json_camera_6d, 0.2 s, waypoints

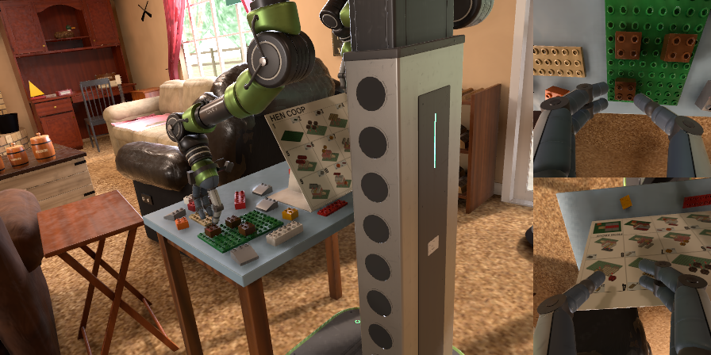R 279 -284 1221, 13 94 32, -75 31 -59, 43, tips 0 -31 145, 12 29 147, -12 29 147. L -144 98 1005, 8 92 37, 57 26 -78, 32, tips 0 24 144, 12 -25 146, -12 -25 146. Base. Camera 462, -13 -94 -33
{"right": {"position": [0.279, -0.284, 1.221], "rotation": [0.653, 0.165, -0.739, -0.746, 0.308, -0.591], "gripper": 0.043, "thumb": [0.000, -0.031, 0.145], "index": [0.012, 0.029, 0.147], "middle": [-0.012, 0.029, 0.147]}, "left": {"position": [-0.144, 0.098, 1.005], "rotation": [0.816, -0.278, 0.506, 0.572, 0.264, -0.777], "gripper": 0.032, "thumb": [0.000, 0.024, 0.144], "index": [0.012, -0.025, 0.146], "middle": [-0.012, -0.025, 0.146]}, "base": [0.000, 0.000, 0.000]}

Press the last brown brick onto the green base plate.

{"right": {"position": [0.279, -0.284, 1.221], "rotation": [0.653, 0.165, -0.739, -0.746, 0.308, -0.591], "gripper": 0.043, "thumb": [0.000, -0.031, 0.145], "index": [0.012, 0.029, 0.146], "middle": [-0.012, 0.029, 0.146]}, "left": {"position": [-0.156, 0.068, 1.036], "rotation": [0.937, -0.218, 0.272, 0.332, 0.318, -0.888], "gripper": 0.041, "thumb": [0.000, 0.029, 0.144], "index": [0.012, -0.029, 0.146], "middle": [-0.012, -0.029, 0.146]}, "base": [0.000, 0.000, 0.000]}
